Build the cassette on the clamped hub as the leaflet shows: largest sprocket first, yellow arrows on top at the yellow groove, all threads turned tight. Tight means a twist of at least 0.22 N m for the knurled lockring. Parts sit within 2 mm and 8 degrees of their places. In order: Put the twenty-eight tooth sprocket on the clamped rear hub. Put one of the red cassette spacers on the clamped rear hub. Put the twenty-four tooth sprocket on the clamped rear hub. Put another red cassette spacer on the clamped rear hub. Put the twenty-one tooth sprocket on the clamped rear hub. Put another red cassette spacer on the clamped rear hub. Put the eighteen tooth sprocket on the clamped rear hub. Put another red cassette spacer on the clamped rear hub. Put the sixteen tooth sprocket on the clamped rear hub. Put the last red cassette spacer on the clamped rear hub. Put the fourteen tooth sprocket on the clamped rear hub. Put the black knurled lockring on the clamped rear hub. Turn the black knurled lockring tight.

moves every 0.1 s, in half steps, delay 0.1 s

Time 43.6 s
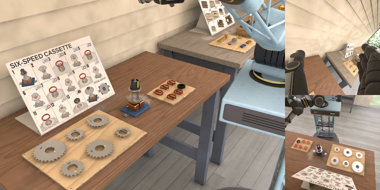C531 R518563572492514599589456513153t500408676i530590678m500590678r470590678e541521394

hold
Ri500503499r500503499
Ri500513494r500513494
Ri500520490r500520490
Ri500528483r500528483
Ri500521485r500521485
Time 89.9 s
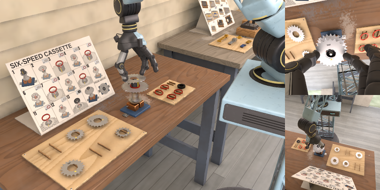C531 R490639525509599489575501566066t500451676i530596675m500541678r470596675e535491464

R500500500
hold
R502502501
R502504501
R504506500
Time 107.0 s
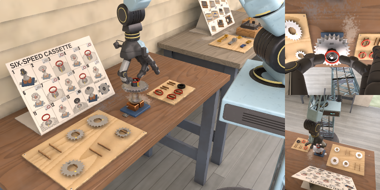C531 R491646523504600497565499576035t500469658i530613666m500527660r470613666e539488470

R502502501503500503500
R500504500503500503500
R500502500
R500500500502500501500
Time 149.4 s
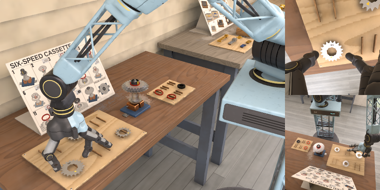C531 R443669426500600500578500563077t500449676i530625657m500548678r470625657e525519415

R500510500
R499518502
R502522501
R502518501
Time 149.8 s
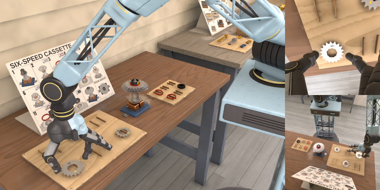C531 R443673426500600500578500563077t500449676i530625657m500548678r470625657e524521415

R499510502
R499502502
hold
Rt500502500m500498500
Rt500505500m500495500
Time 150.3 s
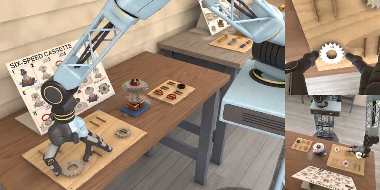C531 R443674426500600500578500563077t500449676i530625657m500548678r470625657e523521415

hold
Rt500505500m500495500
Rt500505500m500495500
Rt500505500m500495500
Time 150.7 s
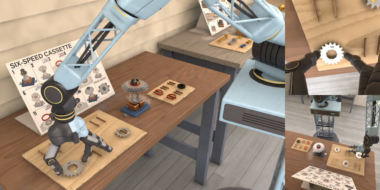C531 R443674426500600500578500563067t500453676i530625657m500543678r470625657e523521415

R500500500t500505500m500495500
Rt500500499m500499500
Rt500504499i500498501m500494499r500499501
Rt500507499i500493506m500490498r500493506
Rt500508499i500493506m500489498
R500500500t500508499i500492506m500489498r500492506
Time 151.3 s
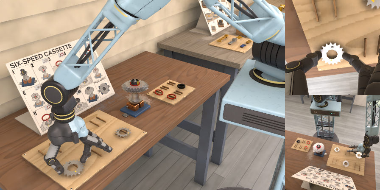C531 R443674427500600500578500563053t500460675i530621660m500535677r470621660e523521415

R500500500t500507499i500492506m500491499r500492506
R500498500t500507499i500492506m500490498r500492506
Ri500492505m500489498r500492505
R500496500i500492505r500492505
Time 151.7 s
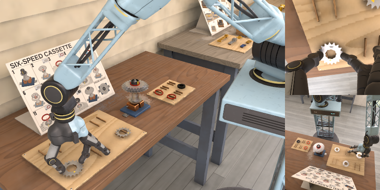C531 R443674426500600500578500563048t500462675i530613666m500533677r470613666e523521415

Ri500492505r500492505
R499496502i500492505r500492505
R499496502i500492504r500492504
R500492500
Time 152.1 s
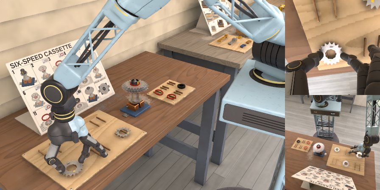C531 R442673426500600500578500563047t500462675i530601673m500533677r470602673e524521415

R502490501i500496502r500496502
R502486501i500497501r500496502
R502484501
R500488500
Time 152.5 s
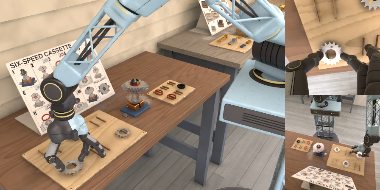C531 R442671427500600500578500563047t500462675i530596676m500532677r470596676e525519415

hold
hold
hold
R508484510
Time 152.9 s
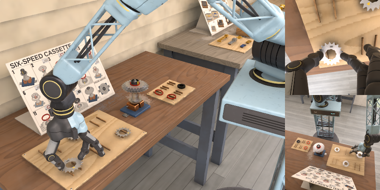C531 R442670427500600500578500563047t500462675i530595676m500532677r470595677e525519415

R515466525
R523452546500498500500
R529448562500496500500
R538448577500494500500
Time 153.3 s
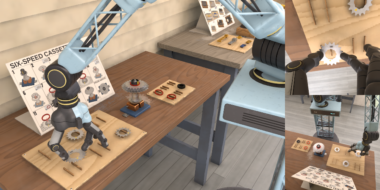C531 R446663433500600500577500563047t500462675i530595676m500532677r470595677e528514418

R542446585500492500500
R545446589502492501500
R544448591502492501500
R545450589501492498500
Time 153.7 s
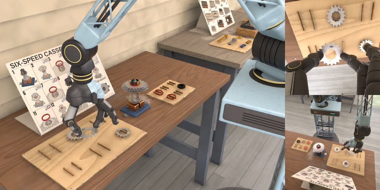C531 R454652451498600500574501568047t500462675i530595676m500532677r470595677e534501429

R544450591501492498500
R544452591502492501500
R546454591502492501500
R548458592501492498500
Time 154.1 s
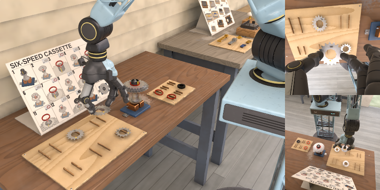C531 R464642469498600501569501572047t500462675i530595676m500532677r470595677e541491440

R546464596501492498500
R548472597502492501500
R550480598502492501500
R549490599502494501500
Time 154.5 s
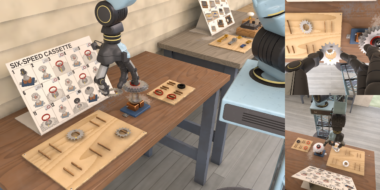C531 R474635489497600501565501576047t500462675i530595676m500532677r470595677e549483452

R546498600500492500500
R549506599501492498500
R548510597502492501500
R543516584502494501500
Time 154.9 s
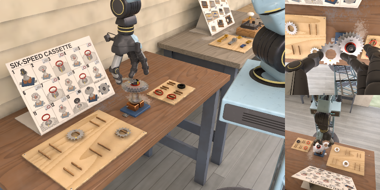C531 R484635510497600501561501580047t500462675i530595676m500532677r470595677e551480463

R535518569
R522520548501498498500
R514518531
hold
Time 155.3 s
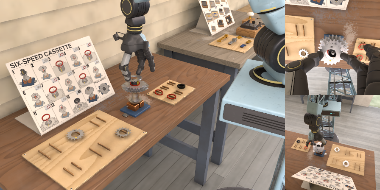C531 R490639523497600501558501581047t500462675i530595676m500532677r470595677e550481471

R505502504
hold
R500500500
hold
R500502500
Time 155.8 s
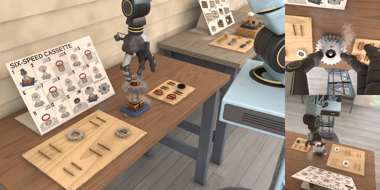C531 R491639524497600501558501581047t500462675i530595676m500532677r470595677e549482472

R501506498
R503508499
R503506499
R503504499
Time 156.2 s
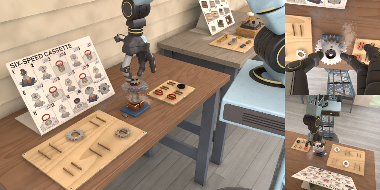C531 R491641524497600501558501581047t500462675i530595676m500532677r470595677e548482473

R503504499
R501502498
R501502498
R503502497501500503500
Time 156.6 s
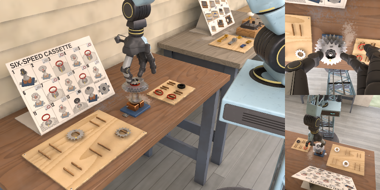C531 R492641524497600501558501581047t500462675i530595676m500532677r470595677e548482473

R503502497502500505500
R503500499505500509500
R503502499505500509500
R503502497506500507500
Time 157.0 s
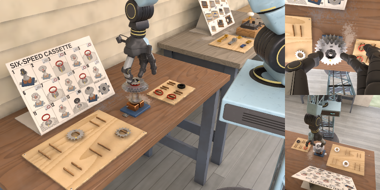C531 R492642523493600503558501581047t500462675i530595676m500532677r470595677e549481473

R501502498506500507500
hold
hold
hold
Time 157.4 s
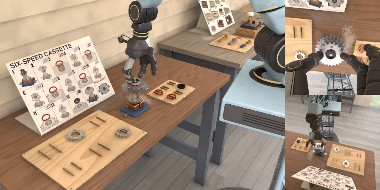C531 R492642523489599506558501581047t500462675i530595676m500532677r470595677e551480473

R500504500
R500506500
R500508500
R500508500
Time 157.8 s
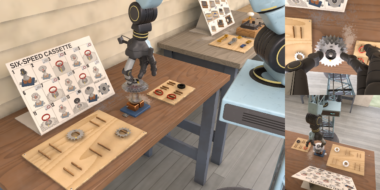C531 R492643523489599506558501581047t500462675i530595676m500532677r470595677e550481473

R500506500
R500504500
hold
hold
Rt500505499i500503499m500492498r500503498
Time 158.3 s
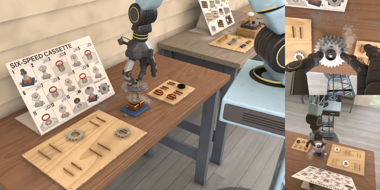C531 R492644523489599506558501581047t500462675i530595676m500532677r470595677e550481474

Rt500497500i500513493m500502500r500514492
Rt500488501i500521488m500514501r500524485
Rt500485501i500522486m500518501r500521487
Rt500485500i500518487m500519500r500514490
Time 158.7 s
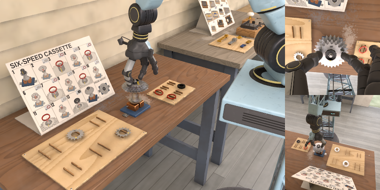C531 R492644523489599506558501581059t500457676i530611668m500539678r470612667e550481473

Rt500489500m500509500r500509493
Rt500496500m500503500r500506495
Rt500500499
Rt500502500m500499500
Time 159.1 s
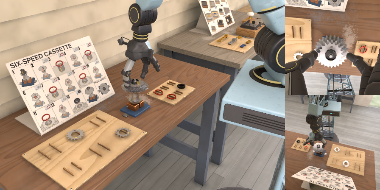C531 R492644523489599506558501581082t500446676i530624657m500551678r470624657e550481474

R500498500
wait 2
R501498503
R501494503
R500484500
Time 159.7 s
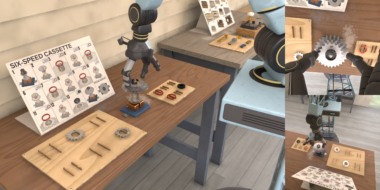C531 R492644523489599506558501581081t500447676i530624657m500551678r470624657e550481474

R501474498
R501476498
R500488500
R499498502
